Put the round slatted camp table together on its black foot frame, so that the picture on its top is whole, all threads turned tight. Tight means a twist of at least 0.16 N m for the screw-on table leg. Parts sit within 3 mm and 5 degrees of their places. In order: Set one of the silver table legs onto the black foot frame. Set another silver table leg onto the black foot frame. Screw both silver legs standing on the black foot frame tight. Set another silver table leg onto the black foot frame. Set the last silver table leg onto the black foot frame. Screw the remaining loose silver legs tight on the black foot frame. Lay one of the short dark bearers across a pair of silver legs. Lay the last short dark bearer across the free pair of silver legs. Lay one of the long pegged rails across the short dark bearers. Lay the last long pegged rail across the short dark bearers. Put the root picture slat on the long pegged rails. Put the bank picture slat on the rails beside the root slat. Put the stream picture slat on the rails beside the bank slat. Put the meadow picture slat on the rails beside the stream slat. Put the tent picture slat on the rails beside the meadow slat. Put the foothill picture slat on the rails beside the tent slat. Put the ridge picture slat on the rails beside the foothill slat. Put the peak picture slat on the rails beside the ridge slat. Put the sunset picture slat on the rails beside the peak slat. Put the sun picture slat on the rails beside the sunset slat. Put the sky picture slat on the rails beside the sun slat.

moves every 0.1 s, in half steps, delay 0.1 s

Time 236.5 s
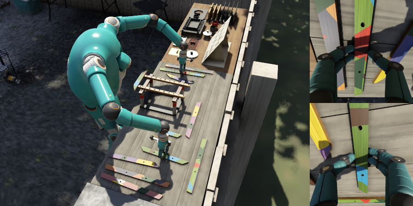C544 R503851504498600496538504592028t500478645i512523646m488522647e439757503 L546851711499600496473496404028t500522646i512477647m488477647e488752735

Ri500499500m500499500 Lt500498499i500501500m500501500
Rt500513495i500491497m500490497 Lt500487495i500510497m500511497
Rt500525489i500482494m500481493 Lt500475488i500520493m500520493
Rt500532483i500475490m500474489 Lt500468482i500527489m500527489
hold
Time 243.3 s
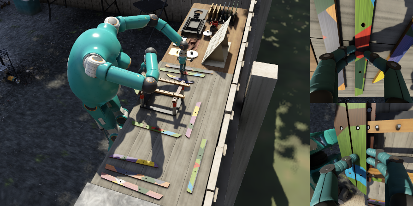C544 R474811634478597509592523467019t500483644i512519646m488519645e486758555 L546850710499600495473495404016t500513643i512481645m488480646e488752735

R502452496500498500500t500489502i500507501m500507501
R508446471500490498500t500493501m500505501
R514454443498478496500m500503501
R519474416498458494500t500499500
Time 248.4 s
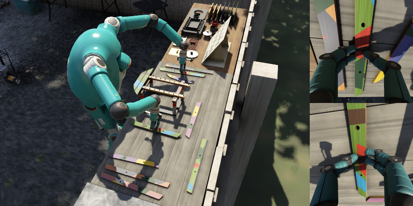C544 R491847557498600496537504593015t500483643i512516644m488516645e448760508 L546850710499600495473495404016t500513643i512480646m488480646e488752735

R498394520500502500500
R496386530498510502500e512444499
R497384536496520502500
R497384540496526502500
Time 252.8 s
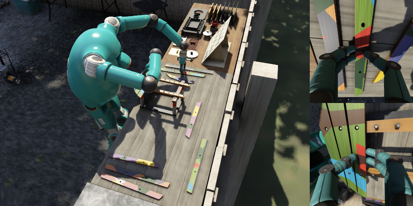C544 R482811631479597508591523466020t500481643i512518645m488518645e486755553 L546850710499600495473495404016t500513643i512481646m488480646e488752735

R514442477500498496500t500492502 L492438497500506500500
R534444445497498492500i500505501m500505501e488450455 L477414490500518500500i500522492m500522492
R549464416495498486500 L458412481500536500500
R560482401495496482500 L446416474500560500500
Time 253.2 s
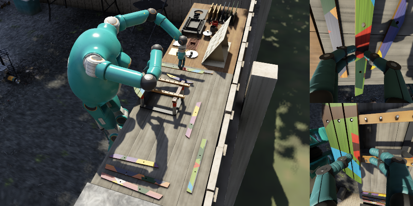C544 R488799623483598507593518467037t500472646i512526646m488526646e485747548 L542836708499600496463495407016t500514643i512481646m488481646e486743740

R562496401493496483500 L439422471500574502500e474442528
R560498403493496483500 L437422471498576502500e474446524
R552500418495498484500 L435424471498576502500e472452524
R539500437495498490500 L435424471500578500500
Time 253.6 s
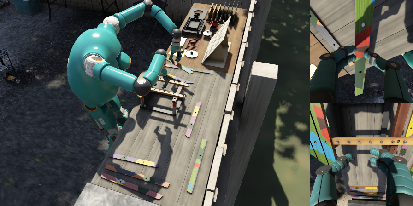C544 R501798601497600502595504469038t500472646i512527646m488527646e477742533 L528818702497600497420496440016t500514643i512481646m488481646e480730747

R523500462498498496500 L435428471500578502500
R511498485 L437430471498578502500
L439444471498574502500
L444458472500570502500
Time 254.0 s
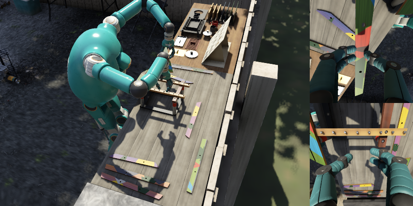C544 R506798594500600501595501470038t500472646i512527646m488527646e474741527 L514802695496600499400496495016t500514643i512481646m488481646e474722751

L450472476500554502500e494480498
L458484481500534502500
L473492488500518500500
L490496495
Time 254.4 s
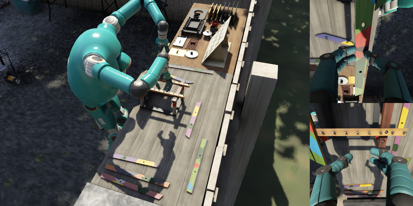C544 R506798594500600501595500470038t500472646i512527646m488527646e474741527 L504797690496600501405496531016t500514643i512481646m488481646e472718752

L498500498
hold
hold
L500500500
hold
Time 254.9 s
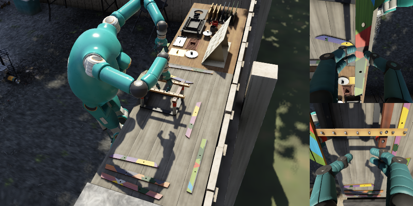C544 R506798594500600501595500470038t500472646i512527646m488527646e474741527 L503797690496600501405496532016t500514643i512481646m488481646e472717752

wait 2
B500499500
B502495500
R500502500 B504491499
B506486499
B508481498
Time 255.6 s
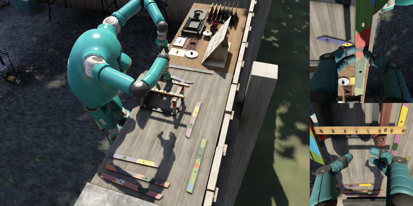C544 R507798591500600501595500470038t500472646i512527646m488527646e474741525 L504797687496600501405496532016t500514643i512481646m488481646e473717750

R500500498 B509476498
B510473498
B512470498
B513467498
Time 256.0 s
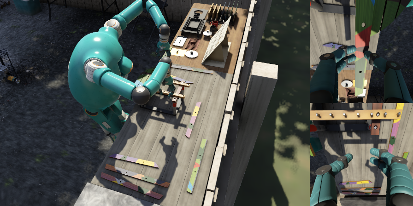C544 R510798580500600501595500469038t500472646i512527646m488527646e477741515 L508797675496600501405496532016t500514643i512481646m488481646e476717739

B513465497
B514464497
B514464497
Lt500471481i500521492m500521492 B514465497
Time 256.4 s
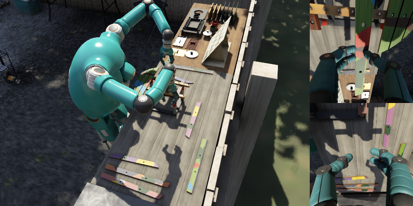C544 R514798562500600501595500468038t500472646i512527646m488527646e481741498 L513797658496600501406496533016t500514643i512481646m488481646e482717723

B514465497
B513466498
B512468498
B511472498
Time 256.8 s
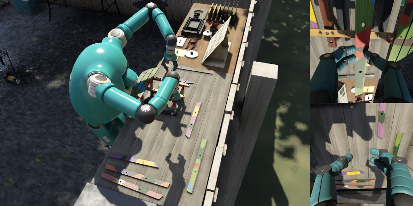C544 R518798546500600501595501468038t500472646i512527646m488527646e484741481 L518797641496600501406496534016t500514643i512481646m488481646e488717706

B510475498
B509478498
B507483499
B505488499
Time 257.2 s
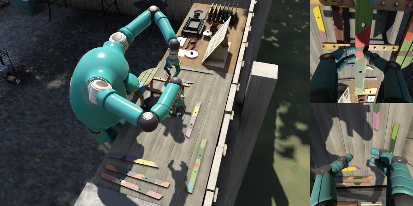C544 R521798534500600501594501467038t500472646i512527646m488527646e487741469 L522797630496600501406496535016t500514643i512481646m488481646e492717694

B503492499
hold
hold
hold
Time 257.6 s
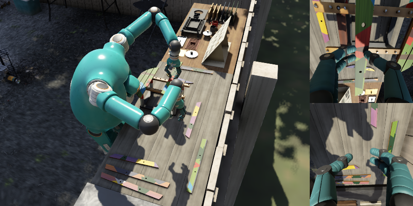C544 R522798531500600501594501467038t500472646i512527646m488527646e488741465 L522797627496600501406496535016t500514643i512481646m488481646e493717690

R512516485 L474502503500500504500
R526534467 L444504502503500508500
R537550450 L416504503506500513500
R545560439 L400506505508498519500
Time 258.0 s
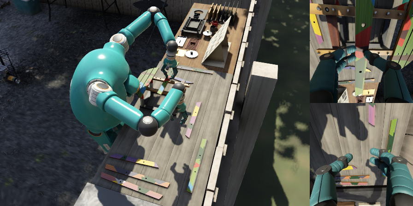C544 R526803527499600501594501467038t500472646i512527646m488527646e487743464 L514797627492600503407491535016t500514643i512481646m488481646e492717691

R549568434 L398514507508498519500e496500502
R553570432 L408524504506498517500e502504500
R553570430 L440534503503500512500
R553572430498498498500 L472540501
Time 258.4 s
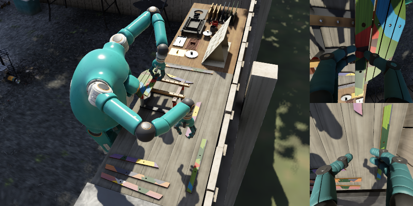C544 R537818511499600501594501467038t500472646i512527646m488527646e484749461 L493802628479597508408477533016t500514643i512481646m488481646e491718692

R555568432 L492526501
R553570432
R545570439
R539568449
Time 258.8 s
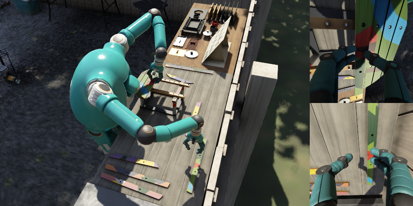C544 R548834496499600500595501468038t500472646i512527646m488527646e484757463 L491806629478597508409476533016t500514643i512481646m488481646e493721692

R525560467e508524521
R511546487 L500500500
R504524496
R500508500
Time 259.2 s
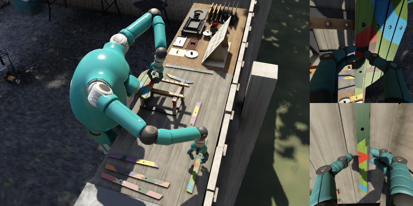C544 R553846490499600500595501468038t500472646i512527646m488527646e486763468 L491806629478597508409476533016t500514643i512481646m488481646e492721692

R500500500500500498500
hold
hold
hold
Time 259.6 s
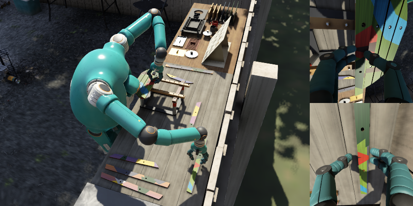C544 R553846490500600500595500468038t500472646i512527646m488527646e486763468 L491806629478597508409476533016t500514643i512481646m488481646e493721692

hold
L502500500
hold
hold
L500500498
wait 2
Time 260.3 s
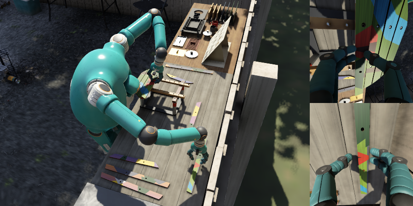C544 R553846490500600500595500468038t500472646i512527646m488527646e486763468 L491806628478597508409476533016t500514643i512481646m488481646e493721692

R502502500 L498500502500500496500
R502504498500500502500 L494502505501500490500
R502506498500500504500 L492506501499500490500e497476494
R502508496500502504500 L494508501499500494500e505440471
